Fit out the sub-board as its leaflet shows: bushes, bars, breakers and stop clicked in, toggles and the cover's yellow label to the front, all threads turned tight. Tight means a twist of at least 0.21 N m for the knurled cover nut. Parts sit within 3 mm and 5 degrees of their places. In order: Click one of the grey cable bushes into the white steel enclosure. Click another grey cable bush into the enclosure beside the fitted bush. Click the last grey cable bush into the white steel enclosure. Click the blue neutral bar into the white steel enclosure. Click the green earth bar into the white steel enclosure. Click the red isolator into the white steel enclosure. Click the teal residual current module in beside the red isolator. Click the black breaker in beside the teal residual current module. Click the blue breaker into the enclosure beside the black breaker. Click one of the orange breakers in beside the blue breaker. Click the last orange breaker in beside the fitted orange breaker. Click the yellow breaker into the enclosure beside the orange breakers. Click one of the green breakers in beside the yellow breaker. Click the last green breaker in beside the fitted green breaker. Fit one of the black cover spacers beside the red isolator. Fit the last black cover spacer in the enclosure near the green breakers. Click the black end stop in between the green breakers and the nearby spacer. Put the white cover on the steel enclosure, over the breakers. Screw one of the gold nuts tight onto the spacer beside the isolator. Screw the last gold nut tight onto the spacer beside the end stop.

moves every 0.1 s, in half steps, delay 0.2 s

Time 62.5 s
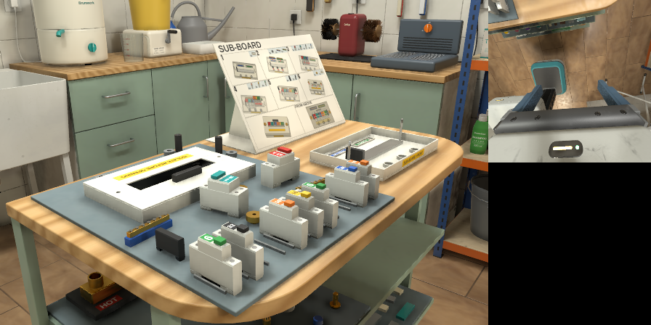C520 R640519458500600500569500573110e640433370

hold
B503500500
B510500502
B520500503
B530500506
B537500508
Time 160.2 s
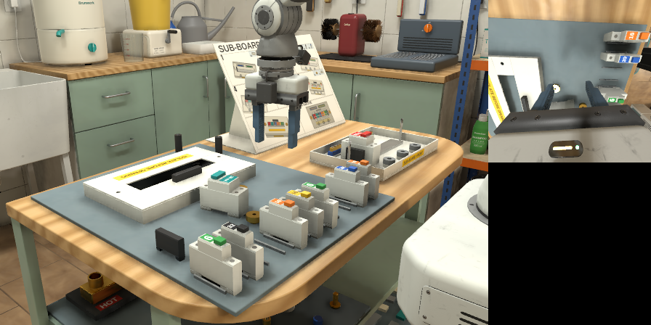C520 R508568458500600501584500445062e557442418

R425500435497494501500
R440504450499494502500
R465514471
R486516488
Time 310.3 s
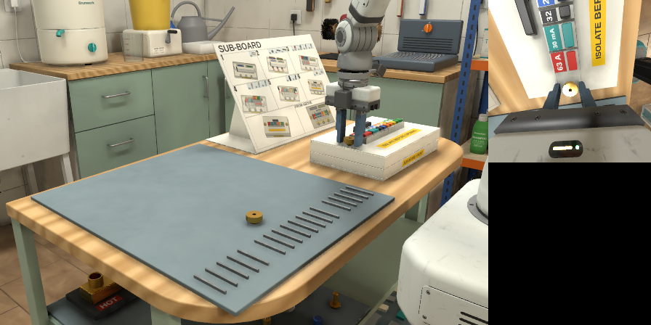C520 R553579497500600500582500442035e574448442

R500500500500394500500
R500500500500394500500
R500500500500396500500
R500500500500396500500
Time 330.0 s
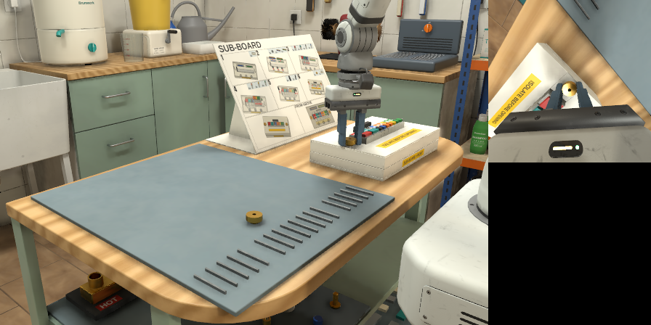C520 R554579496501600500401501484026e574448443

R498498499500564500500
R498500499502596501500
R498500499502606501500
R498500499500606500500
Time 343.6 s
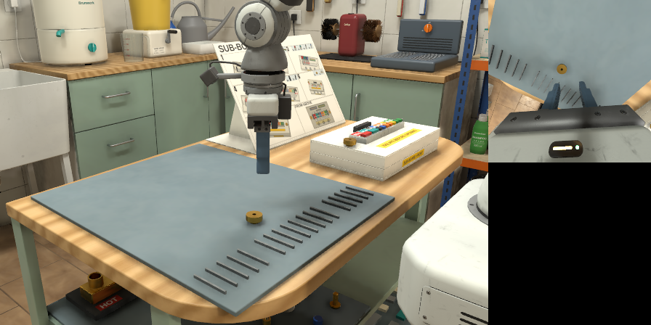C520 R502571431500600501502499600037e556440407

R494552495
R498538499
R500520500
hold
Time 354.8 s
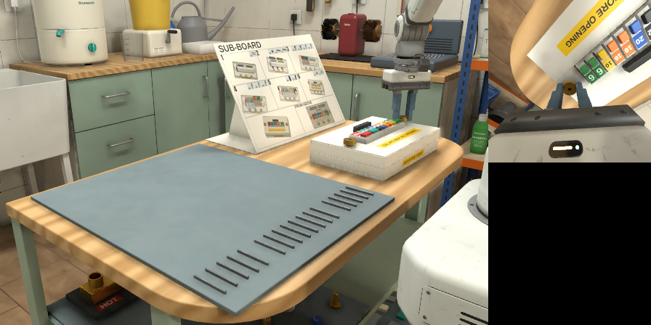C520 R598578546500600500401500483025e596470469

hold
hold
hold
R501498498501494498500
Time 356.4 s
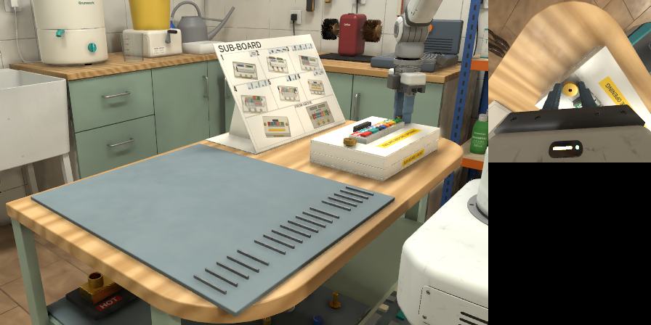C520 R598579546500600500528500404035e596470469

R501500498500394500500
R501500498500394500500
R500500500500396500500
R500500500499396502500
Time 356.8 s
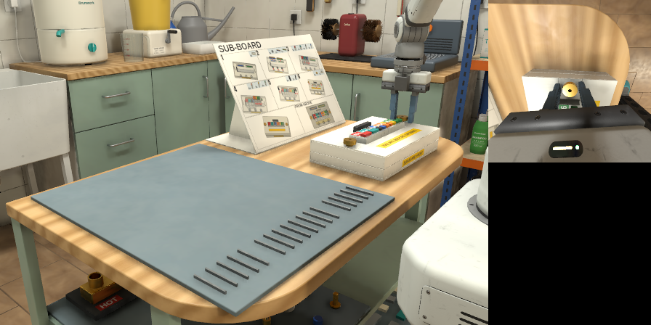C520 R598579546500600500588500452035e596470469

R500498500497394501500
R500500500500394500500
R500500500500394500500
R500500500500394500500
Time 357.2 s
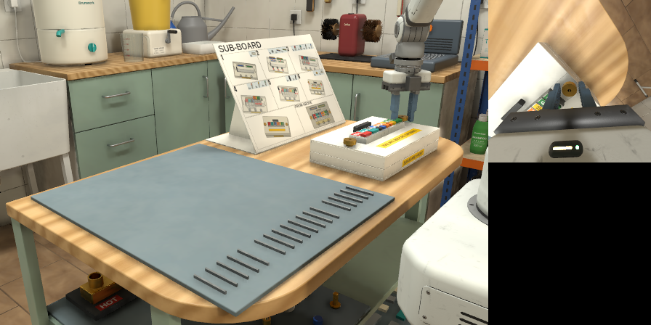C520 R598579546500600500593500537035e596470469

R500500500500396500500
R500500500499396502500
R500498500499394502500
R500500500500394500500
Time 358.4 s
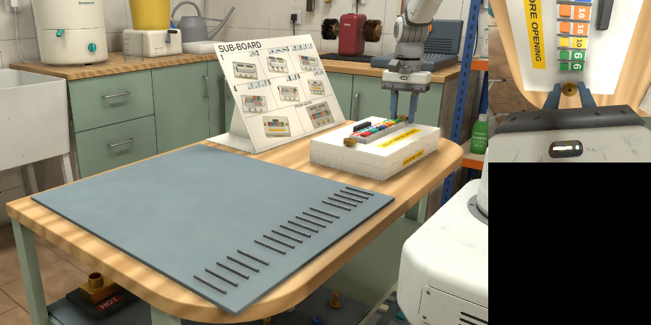C520 R598579546500600500408500540035e596470469

hold
R502500501500500500500
hold
R500500500
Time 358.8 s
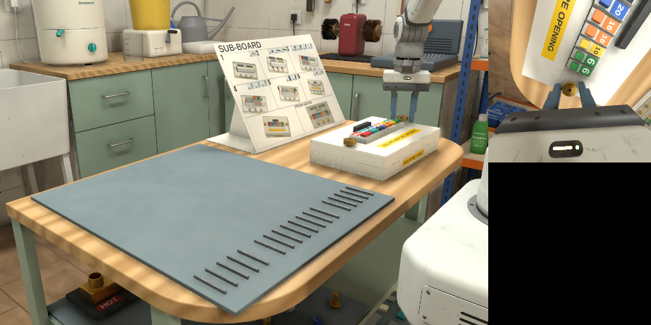C520 R598579546500600500403500522035e596470469

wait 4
R500500500
hold
hold
R500500500500500500465
hold
hold
hold
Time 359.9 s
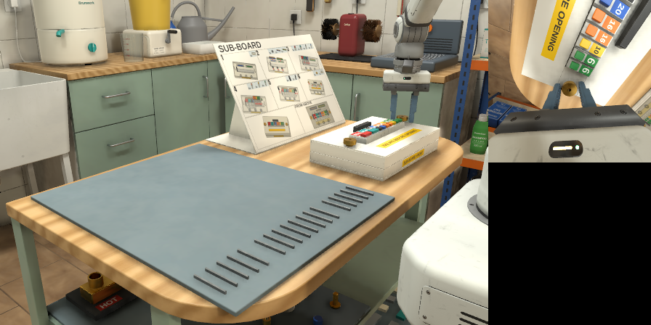C520 R598579546500600500403500522035e596470469

hold
hold
R500500500500524500500
R500500500500566500500
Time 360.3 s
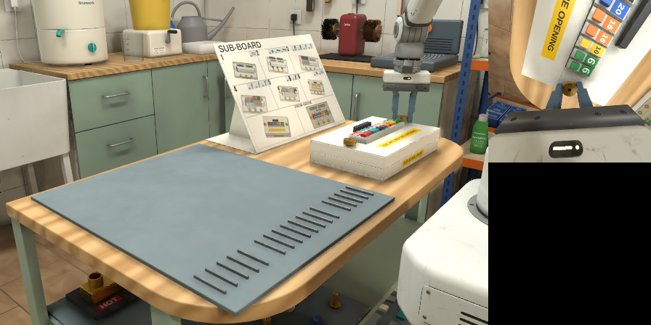C520 R598579546500600500403500522027e596470469

R500500500500594500500
R500500500500604500500
R498500499501606498500
R498500499501606498500
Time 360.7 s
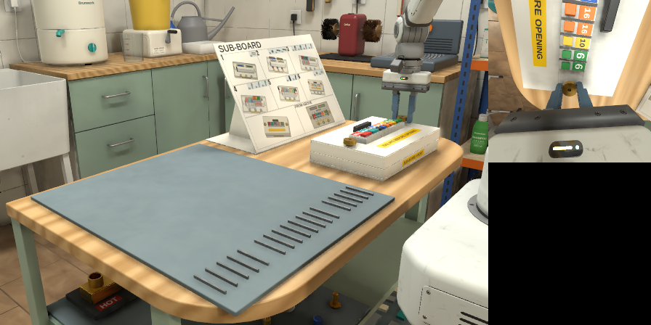C520 R598579546500600500420500559027e596470469

R497500501501606498500
R497500501500606500500
R497500501500604500500
R499500502501604498500
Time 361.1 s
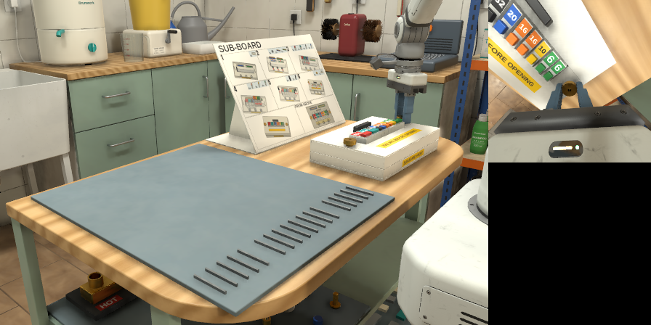C520 R598579546500600500495500600027e596470469

R499500502501606498500
R498500504501606498500
R498500504501606498500
R498500504501606498500
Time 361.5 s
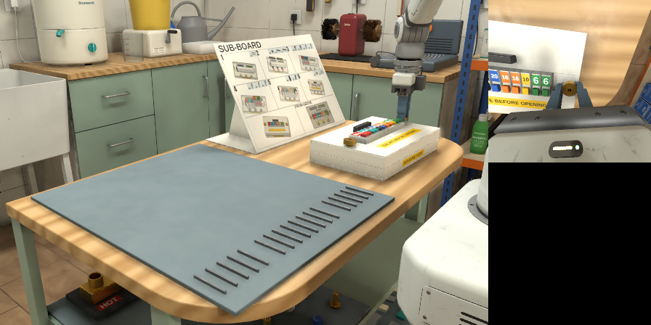C520 R598579546500600499559501580027e596470469

R498500504503606499500
R500500504503606499500
R500500504501606498500
R500500504502604496500
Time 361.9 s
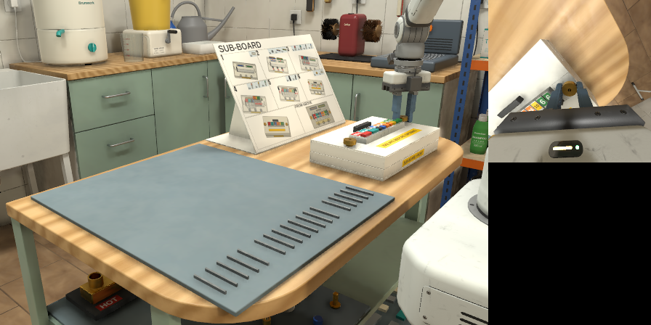C520 R598579546499600499599501515027e596470469

R501500503502604496500
R501500503501606498500
R503500504501606498500
R503500504501606498500
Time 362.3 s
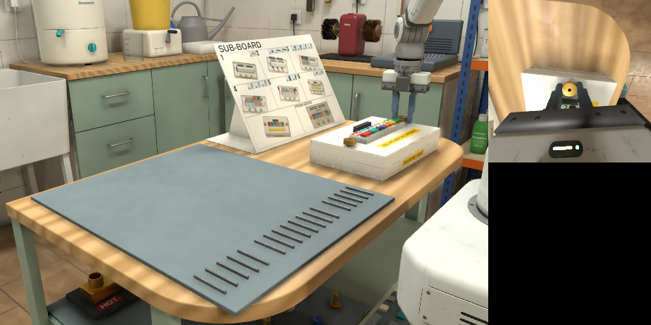C520 R598579546500600500581500441027e596470469

R503500504499606497500
R504500502499606497500
R504500502499606497500
R502500501501606498500
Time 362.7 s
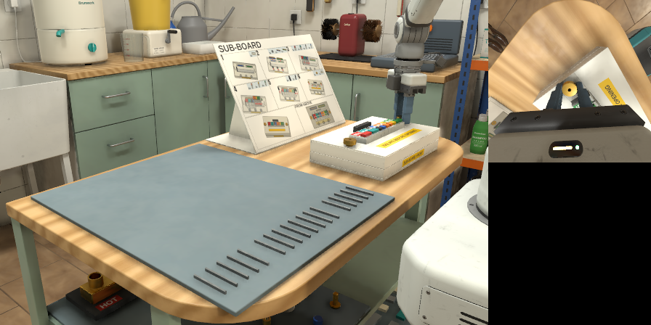C520 R598579546500600500505500400027e596470469

R502500501501604498500
R502500501501604498500
R502500501501606498500
R502500501499606497500
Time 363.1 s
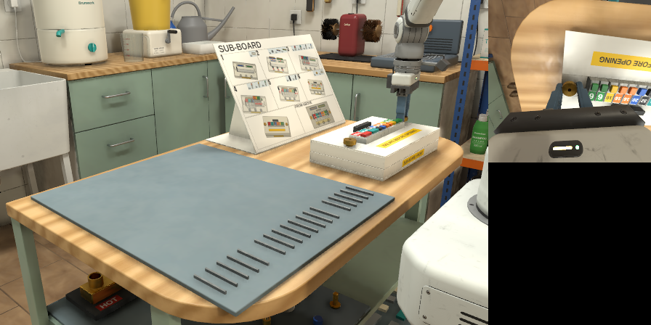C520 R598579546500600500433500426027e596470469

R502500501499582497500
R500500500501540498500
R500500500501512498500
hold
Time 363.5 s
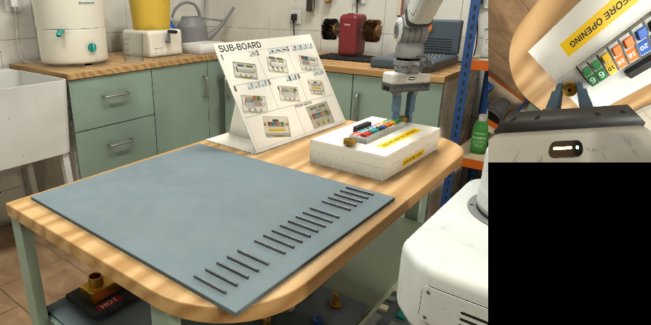C520 R598579546500600499402499479027e596470469

hold
R500500500501500498510
R500500500501500498508
hold
hold
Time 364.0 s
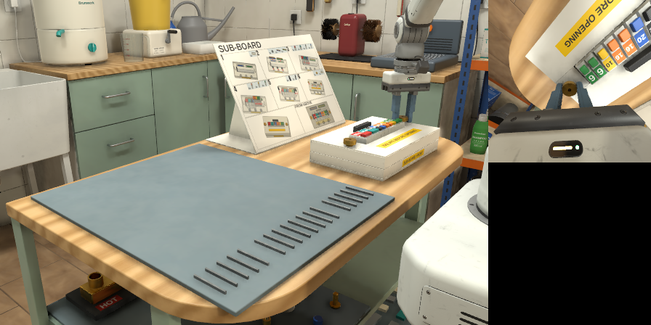C520 R598579546500600500401499484027e596470469

R501500498500476500500
R501500498500434500500
R502498501500404500500
R499498502500396500500
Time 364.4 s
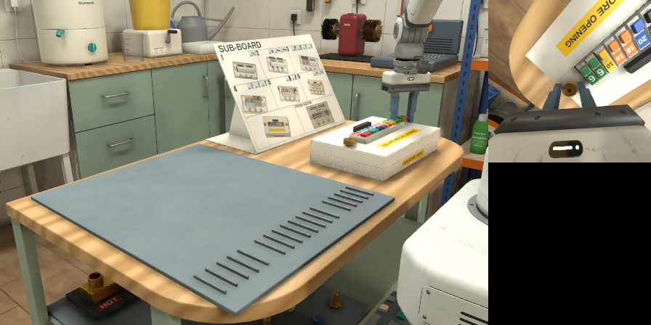C520 R598579546500600500404500471035e596470469

R500500500499394502500
R500500500499394502500
R502500501500394500500
R500500500500394500500
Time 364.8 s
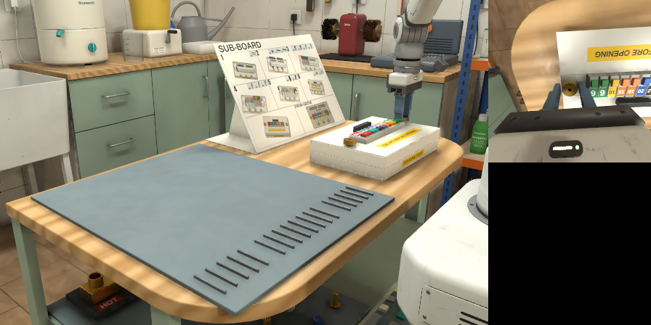C520 R598579546500600500444500417035e596470469

R500500500500396500500
R500498500499396502500
R501498498497394501500
R500500500500394500500
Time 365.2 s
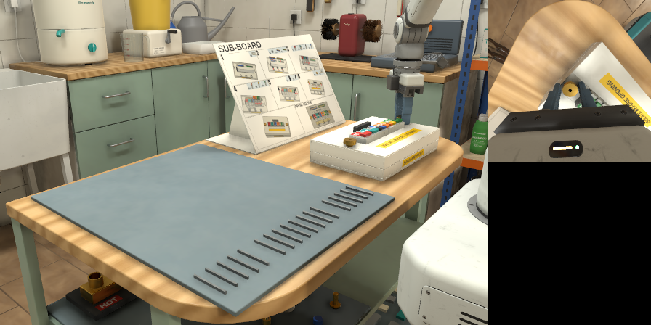C520 R598579546500600500518500402035e596470469

R500500500500394500500
R500500500500394500500
R500500500499394502500
R500500500499396502500
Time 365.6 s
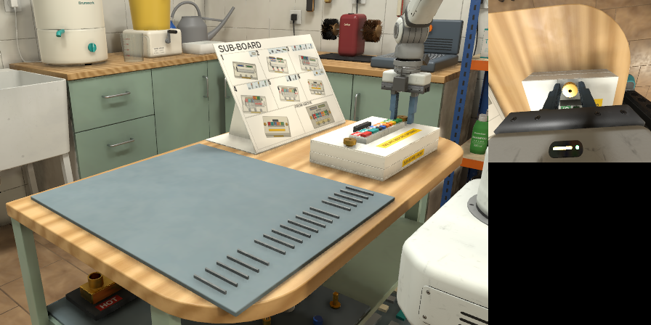C520 R598579546500600500583500444035e596470469

R500500500500396500500
R500500500500394500500
R500498500500394500500
R500498500500394500500
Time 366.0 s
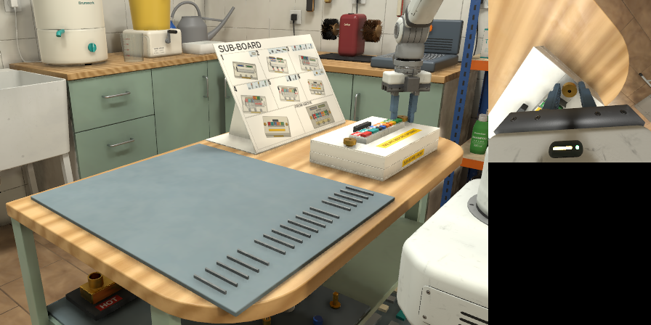C520 R598579546500600500596500528035e596470469

R501500498500394500500
R500500500500394500500
R500500500500396500500
R500500500498396499500
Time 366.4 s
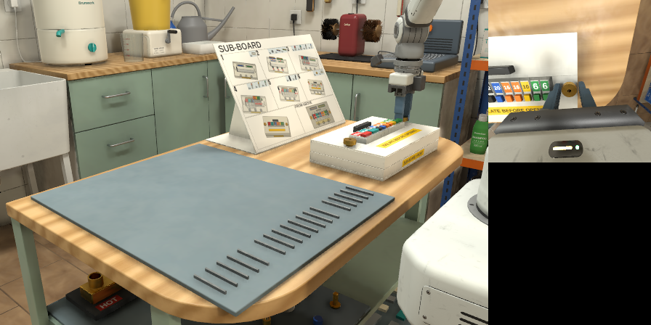C520 R598579546500600500556500583035e596470469

R500500500498394499500
R500500500499394502500
R501500498499394502500
R501500498499394502500
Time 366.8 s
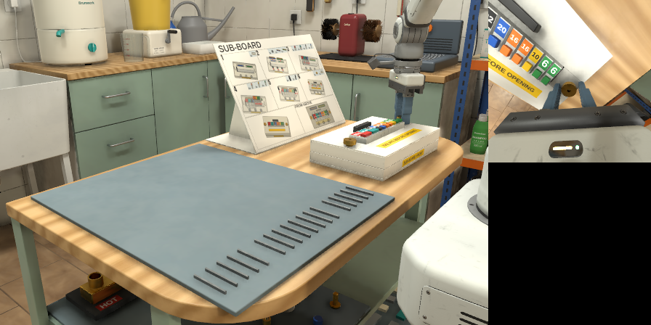C520 R598579546501600500481500598035e596470469

R500498500500394500500
R500498500500396500500
R500500500500418500500
R500500500500460500500
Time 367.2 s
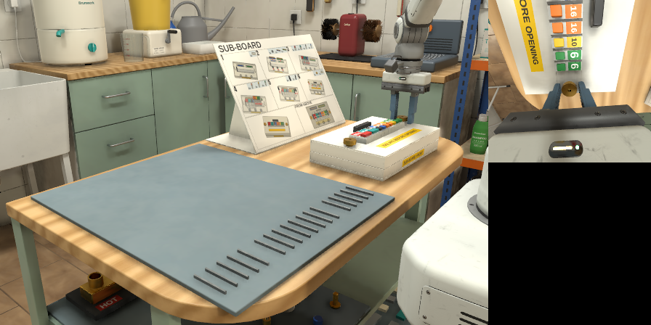C520 R598579546500600500412501548035e596470469

hold
hold
R500500500500500500500
hold
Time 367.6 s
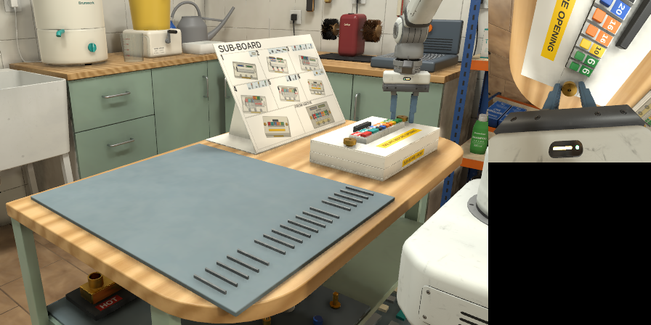C520 R598579546501600500402501522035e596470469

hold
R500500500500500500465
hold
hold
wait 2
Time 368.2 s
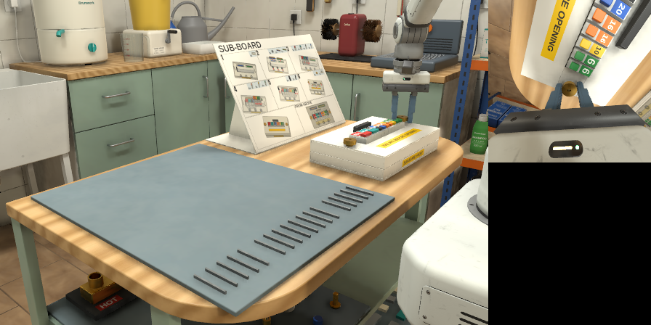C520 R598579546501600500402501522026e596470469

hold
R500498500500524500500
R500498500500566500500
R500498500500594500500
R500498500500604500500
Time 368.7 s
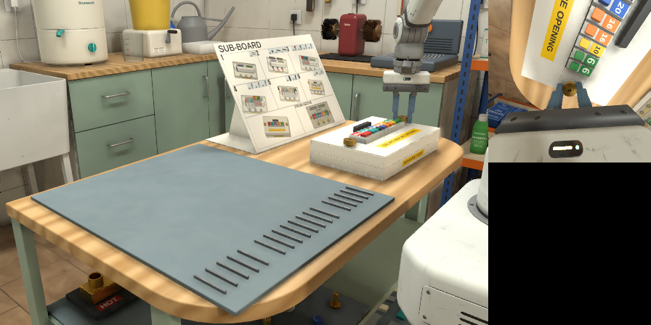C520 R598579546500600500406501535025e596470469

R500498500501606498500
R500498500501606498500
R499498502501606498500
R499498502501606498500
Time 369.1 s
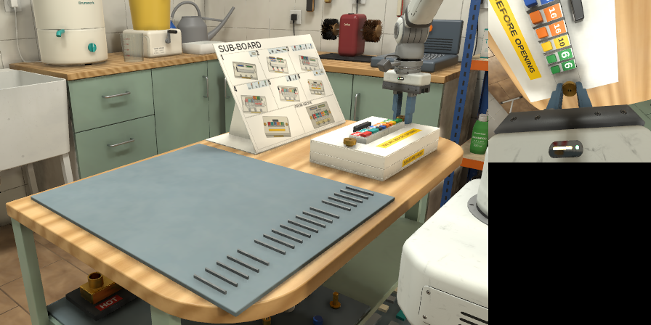C520 R598579546500600499457501590025e596470469

R499498502501604498500
R499498502501604498500
R499498502501606498500
R499498502501606498500
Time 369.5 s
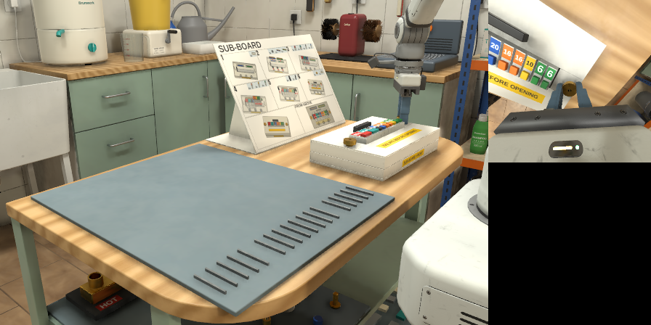C520 R598579546500600499533501594025e596470469

R499498502501606498500
R499498502501606498500
R500498504501606498500
R500498504501606498500
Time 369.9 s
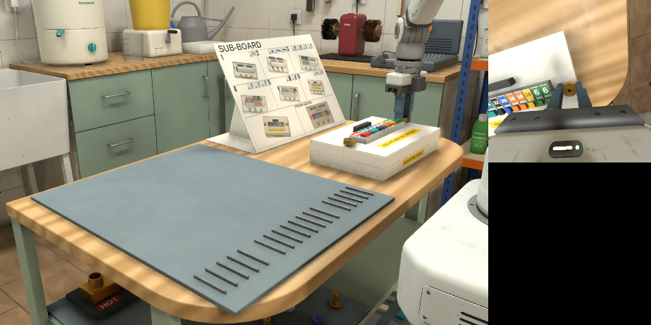C520 R598579546499600499590501543025e596470469

R501498503501604498500
R501498503502604496500
R501498503502606496500
R501498503501606498500
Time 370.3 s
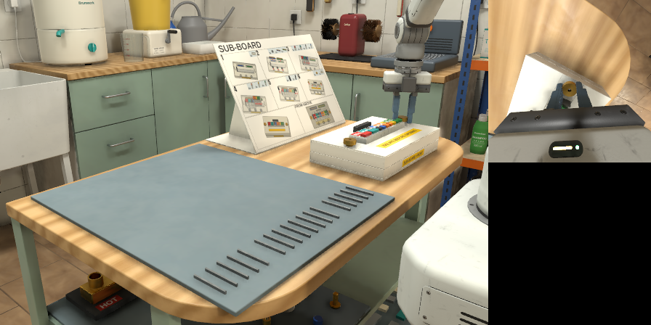C520 R598579546499600500594501467025e596470469

R501498503499606497500
R501498503499606497500
R501498503501606498500
R502500501501606498500
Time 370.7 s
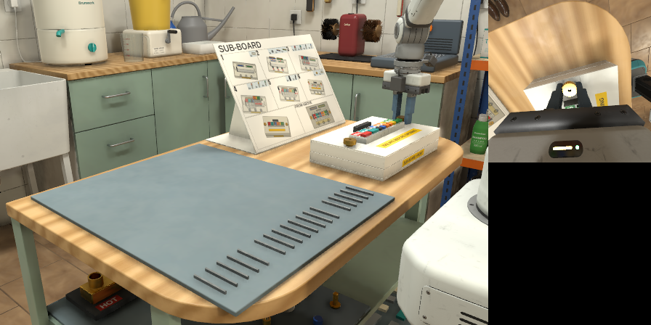C520 R598579546500600500543500410025e596470469

R502500501499604497500
R502498501499604497500
R502498501499606497500
R502498501501606498500
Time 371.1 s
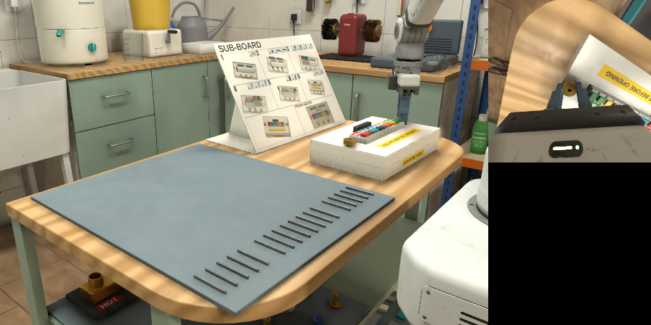C520 R598579546499600500476500403025e596470469

R502498501501606498500
R502498501501606498500
R502498501499582497500
R500498500499540497500
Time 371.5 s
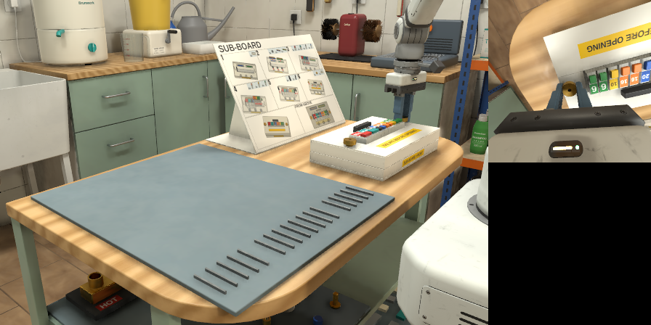C520 R598579546499600500410499457025e596470469

hold
hold
R500498500501500498500
hold
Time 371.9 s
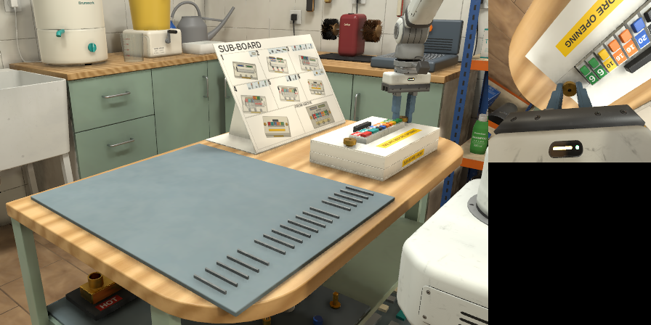C520 R598580546500600500401499483025e596470469

R500498500501500498510
hold
hold
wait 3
R500500500500476500500
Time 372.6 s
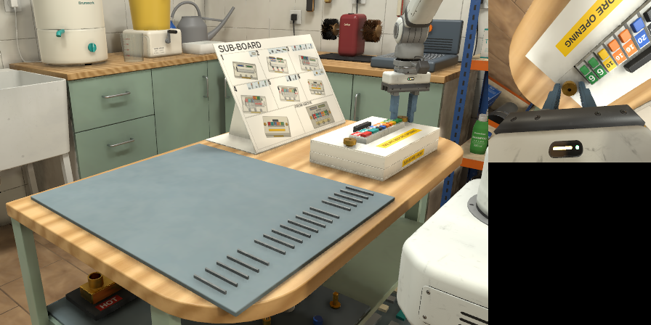C520 R598579546500600500401500483035e596470469

R500500500500434500500
R500500500499406502500
R501500498499396502500
R503500499500394500500
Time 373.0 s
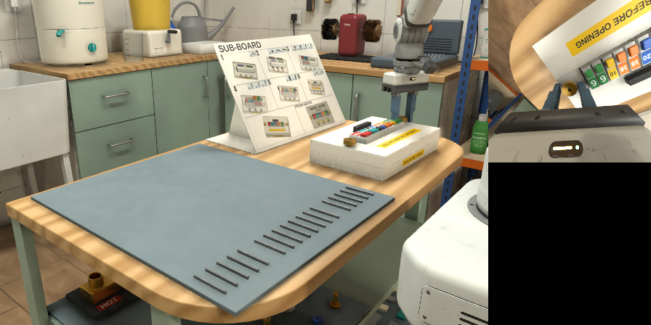C520 R598579546500600500416500445035e596470469

R500500500500394500500
R500500500500396500500
R500500500499396502500
R500498500499394502500
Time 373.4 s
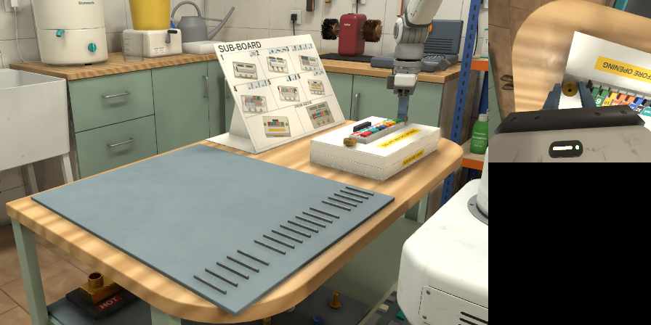C520 R598579546500600500470500404035e596470469

R500498500500394500500
R500500500500394500500
R500500500498394499500
R500500500498396499500
